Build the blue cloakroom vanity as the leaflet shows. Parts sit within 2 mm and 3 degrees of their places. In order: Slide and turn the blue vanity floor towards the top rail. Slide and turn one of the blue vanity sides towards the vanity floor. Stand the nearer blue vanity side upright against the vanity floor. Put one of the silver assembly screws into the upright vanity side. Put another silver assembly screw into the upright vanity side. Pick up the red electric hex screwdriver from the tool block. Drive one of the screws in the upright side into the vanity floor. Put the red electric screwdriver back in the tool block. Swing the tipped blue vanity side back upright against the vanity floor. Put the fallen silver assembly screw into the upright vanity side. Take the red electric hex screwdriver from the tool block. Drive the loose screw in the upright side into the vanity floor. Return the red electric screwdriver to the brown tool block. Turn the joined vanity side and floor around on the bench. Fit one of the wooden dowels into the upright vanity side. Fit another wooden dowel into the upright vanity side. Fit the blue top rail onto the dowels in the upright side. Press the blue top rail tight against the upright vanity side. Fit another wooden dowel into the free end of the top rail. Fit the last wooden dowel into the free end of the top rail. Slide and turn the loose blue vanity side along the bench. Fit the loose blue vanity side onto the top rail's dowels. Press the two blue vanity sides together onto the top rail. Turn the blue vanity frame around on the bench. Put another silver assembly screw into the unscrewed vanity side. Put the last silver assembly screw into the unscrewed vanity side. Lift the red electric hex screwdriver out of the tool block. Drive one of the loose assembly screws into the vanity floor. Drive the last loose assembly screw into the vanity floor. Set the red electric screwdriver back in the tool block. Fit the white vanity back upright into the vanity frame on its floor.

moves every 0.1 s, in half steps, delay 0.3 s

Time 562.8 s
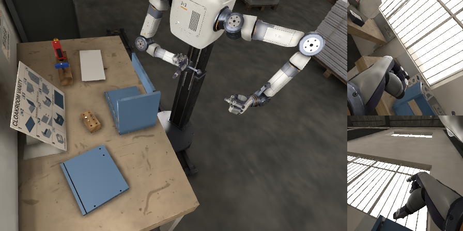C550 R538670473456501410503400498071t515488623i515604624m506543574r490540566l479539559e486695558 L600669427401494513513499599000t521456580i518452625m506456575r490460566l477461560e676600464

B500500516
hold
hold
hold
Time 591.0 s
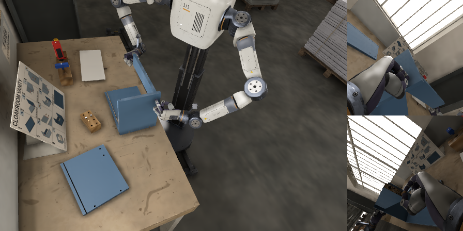C550 R474703518539486409408500460000t517537606i519554609m507545562r490543555l478542551e443649603 L513697436434494575575499566000t521456580i517452624m506456575r490460566l477461560e622648427

Rt505527479i508473473 Li499500500
R501500497 L498500504
hold
R502500496
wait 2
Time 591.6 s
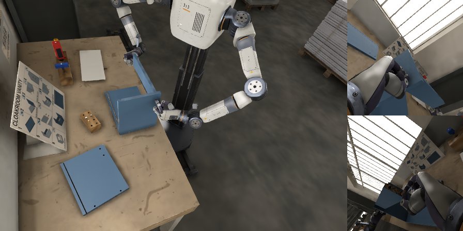C550 R474703518539486409408500460000t517537606i519554609m507545562r490543555l478542551e443649603 L513697436434494575575499566000t521456580i517452625m506456575r490460566l477461560e622648427

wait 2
R502500496 L497500507
R503500493
R504500491
R505500490 L496500509
R505500490
R505500490 L495500510
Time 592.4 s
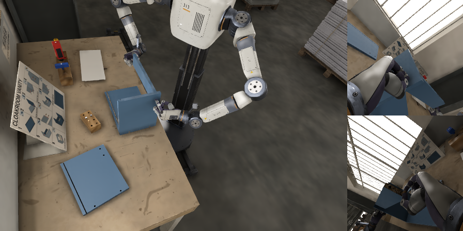C550 R474703517539486409408500460000t517537606i519554609m507545562r490543555l478542551e443650603 L513697436434494575575499566000t521456580i517452625m506456575r490460566l477461560e622648427

R505500490e497504492
R507500489 L494500513
R507500489
R507500489
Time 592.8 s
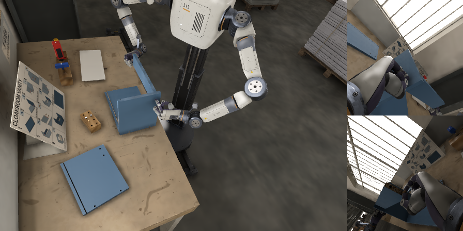C550 R475703516539485409408500460000t517537606i519554608m507545562r490543555l478542551e443650602 L513697437434494575575499566000t521456580i517452625m506456575r490460566l477461560e623648427

L492500514i500501500
hold
hold
L496500512
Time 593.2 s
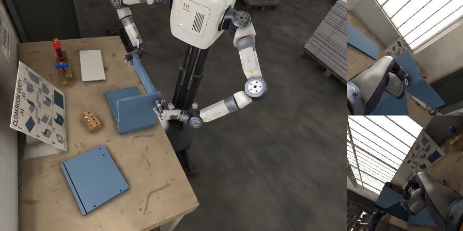C550 R475703516539486409408500460000t517537605i519555608m507545562r490543555l478542551e443651602 L513697437434494575575499566000t521456580i517452625m506456575r490460566l477461560e623648427

R503500493 L496500509
R502500496 L499500506
R501500497t504521486i506477482 L498500501
R502500499t501508496i502491495 L501500497
Rt500499500i500501500 L502500496
R500500500t500497500i499503500 L503500493i500502499
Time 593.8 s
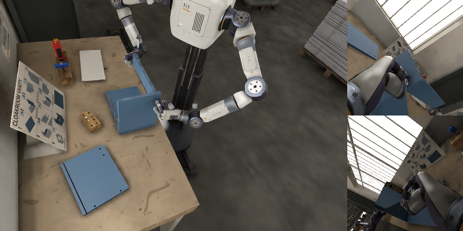C550 R475703516539485409408500460000t517537606i519554608m507545562r490543555l478542551e443651602 L513697437434494575575499566000t521456580i517451625m506456575r490460566l477461560e623648427

R500500500t500494501i499506500 L505500492i500501500
Rt500490501i498511499m500499505r500498504l500498504 Li500499500
Rt500494500i499509499m500498507l500499503
Rt500498500i499504500m500498507r500498507l501498505 L499500498
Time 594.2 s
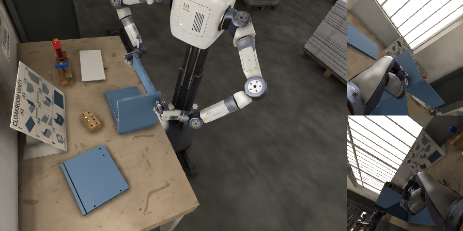C550 R475703516539485409408500460002t517534606i518557608m507545562r490543555l478542551e443650602 L513697436434494575575499566000t521456580i517453624m506456575r490460566l477461560e622648427

R499500503m500500506l501499503
R495500510m500500505r500500504 L500500500
R491500520t500505500i500495500r500500504l500500504
R491500523i501495500r500500503
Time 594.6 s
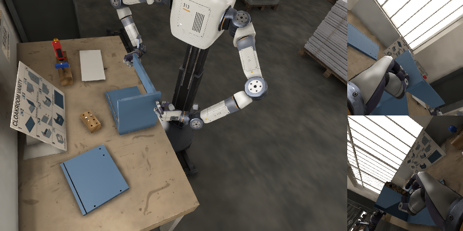C550 R475703516540486409408500460011t517529606i517565608m507543571r490540562l479539556e443650602 L513697435434494575575499566000t521456580i517452624m506456575r490460566l477461560e622648427

R491500520i501495500
Ri501495500
Rt500501500i500495500
R500500500t500502500i500495500
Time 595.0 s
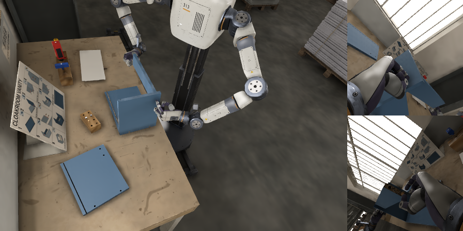C550 R473703520540486409408500460004t517533606i518561608m507543574r490540566l478539560e442648603 L514697435434494575575499566000t521456580i517452624m506456575r490460566l477461560e622648427

Rt500503500i500495500
Rt500503500i501495499
Rt500503500
Rt500503500
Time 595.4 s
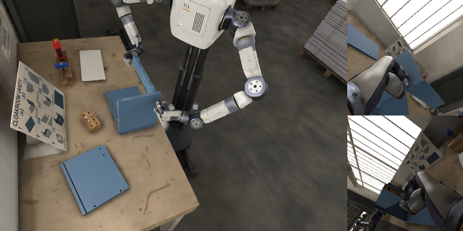C550 R473703520540486409408500460000t517535607i519555608m507543574r490540566l478539560e442648603 L514697435434494575575499566000t521456580i517452624m506456575r490460566l477461560e622648427

Rt500504500i500499500
Rt500505500
Rt500503498i500497498
Rt501506496i501493496m500500497r500500497l501500497
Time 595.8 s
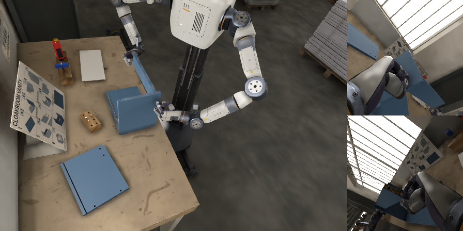C550 R473703520540486409408500460000t517539607i519552608m507543574r490540566l478539560e442648603 L514697435434494575575499566000t521456580i517452624m506456575r490460566l477461560e622648427

Rt501502498i501497498
Rm500500497r500500497
Rm500500497r500500497l500500498
hold
R499498498t500502499i500498499m500501498r500501498l500501498 L498500501501500502500
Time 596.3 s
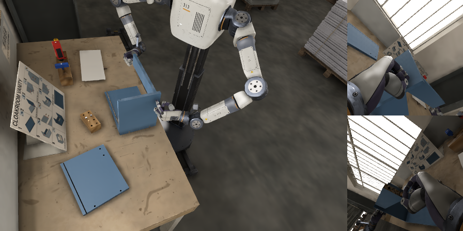C550 R473703520540486409408500460000t517540606i520551607m507543571r490540563l479539557e442648603 L514697435434494575575499566000t521456580i517452624m506456575r490460566l477461560e622648427

R500496496 L497500502
R501494494 L496500505
R501496494
R501498494t500501499 L498500504
Ri500499499
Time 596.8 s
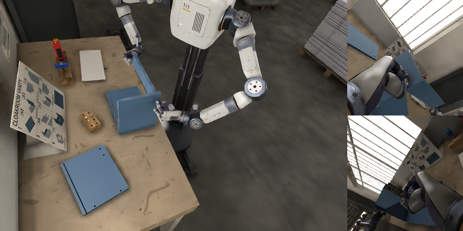C550 R473703520539486409408500460000t517540606i519551608m507544568r490541561l479540555e442648603 L513697436434494575575499566000t521456580i517452624m506456575r490460566l477461560e622648427

R502500496 L498500504
R504500495 L498500504
R505500492 L499500506i499497501
R506500491t502512493i503489492l500500501 L498500508
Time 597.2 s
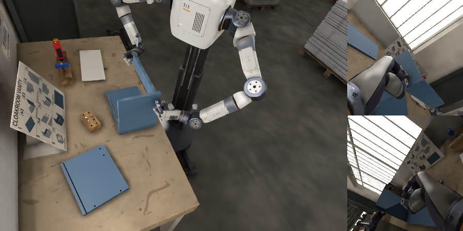C550 R473702519539486409408500460000t517539606i519551607m507544568r490541561l479540555e442648602 L513697436434494575575499566000t521456580i517452624m506456575r490460566l477461560e622649427

R507500489t504522485i505480484l500500499 L498500511
R509500487t506527478i507475477m500500498r499501498 L496500512
R509498485i506476479m500500497r500500497l500501498 L494500513
R511498484t505527479i506475479r500501497l500501498 L494500516
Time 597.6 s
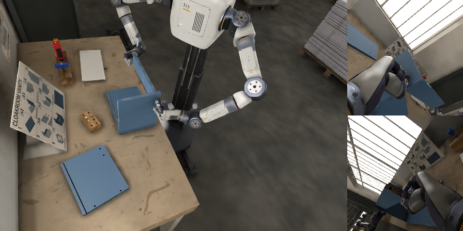C550 R474702518539486409408500460000t517540605i519551606m507544568r490541561l479540555e442648602 L513697436434494575575499566000t521456580i517451624m506456575r490460566l477461560e622649427

R510498482m500500497l500501498 L493500519
R510498482r500501498 L492500521
R510498482m500501498l500500499 L491500523
R510498482
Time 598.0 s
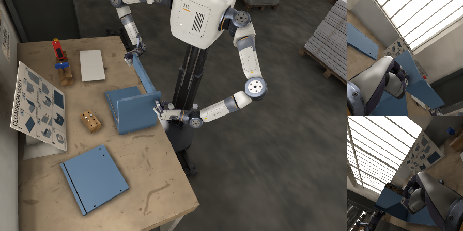C550 R475702518539486409408500460000t517542605i520551606m507544565r490542558l478541552e442649602 L513696437434494574575499567000t521456580i517451625m506456575r490460566l477461560e623649427

R510498482 L489500524
Rr499501499 Li500500499
Li500501499
Li501507498
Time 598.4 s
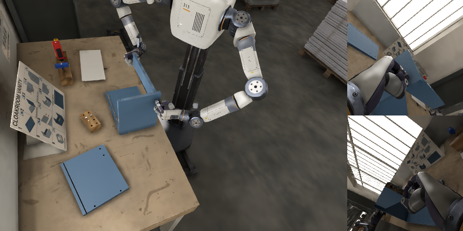C550 R475703517539486409408500460000t517542605i520551606m507545563r490542556l478542551e442649602 L513696437433494574574499567000t521456580i517450625m506456575r490460566l477461560e623649427

Li501509497
Li502510497
R511498484 L491500520i502510496
R509498487 L495500518i501508497
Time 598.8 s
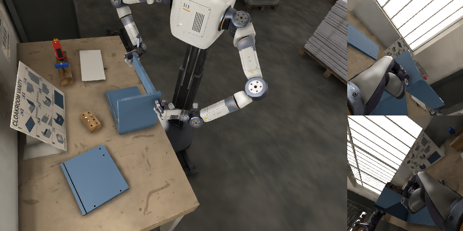C550 R475703517539486409408500460000t517542605i520551606m507545563r490543556l478542551e442649602 L513696437433494574574499567000t521456580i517451625m506456575r490460566l477461560e623649427

R506498491 L498498511i502510495
R504498495i506475479 L500500507
R502500499t504519487i504482487m500499502r500499502l501500501 L501500502
R500500500t501503497i500499497m500498507r500499503l501498505 L503500498i500508497
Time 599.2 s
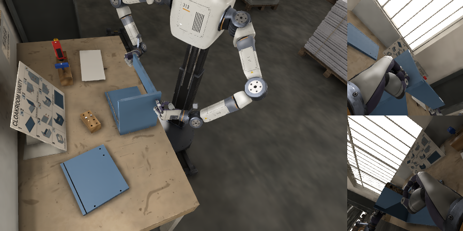C550 R475703517539486409408500460000t517542605i520551606m507545563r489543556l478542551e442649602 L513697436433494574574499567000t521456580i518454624m506456575r490460566l477461560e623649427

R498500501t500489502i498512501m499500508r500498508 L504500495i500504498
R497500507t500487502i498514501m499500508r500499505l501498506 L505500492i498495502
R492500517t500488503 Li498498501
R487502525501498502500t500495500m500499503r500500502l500500502 L501500497i498495502
